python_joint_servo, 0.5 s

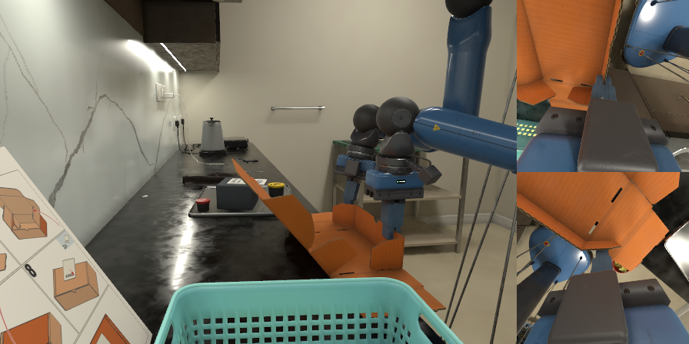R joints -15 -6 111 1 -90 -35, 436 -116 916, 24 8 -97, 75 -65 13, 0. L joints -19 3 103 0 -106 -71, 429 93 921, 0 -1 -100, -100 0 0, 2. Torso joints 788. Base. Camera 763 712 1167, -12 -98 -18, -99 12 -1
right.servo_j([-0.263, -0.109, 1.937, 0.015, -1.575, -0.610])
right.gripper.move(0.000)
left.servo_j([-0.333, 0.048, 1.805, 0.006, -1.853, -1.234])
left.gripper.move(0.002)
torso.move(0.788)
base.move(0.000, 0.000, 0.000)

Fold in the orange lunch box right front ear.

right.servo_j([-0.357, 0.028, 1.787, -0.005, -1.559, -0.247])
left.servo_j([-0.333, 0.049, 1.803, 0.008, -1.858, -1.243])
left.gripper.move(0.000)
